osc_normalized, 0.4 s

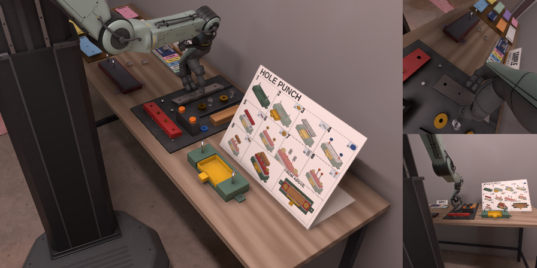R -116 492 37, 35 6 -93, -92 -17 -36, 55, tips 20 19 149, 31 93 150, 8 93 150, -14 48 80. Base. Camera 1073 6 921, -70 30 -65, 39 92 0

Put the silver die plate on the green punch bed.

[0.047, 0.011, -0.022, 0.000, 0.000, 0.000, 0.05, 0.000, 0.000, 0.000, 0.000, 0.000, 0.000, 0.000, 0.000, 0.000, 0.000, 0.000, 0.000, 0.000, 0.000, 0.000]
